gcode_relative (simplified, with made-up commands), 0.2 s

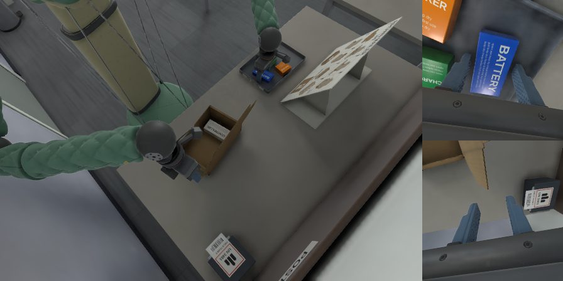R 753 -318 273, 25 1 -97, 97 2 25, 40. L 661 283 22, 0 -1 -100, -4 -100 1, 61. Base. Camera 941 -374 929, -29 25 -93, 80 59 -9

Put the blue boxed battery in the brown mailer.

T2 G91 G1 X-0.7 Y-0.3 Z-0.7 A0.0 B0.1 C0.0 S57.0
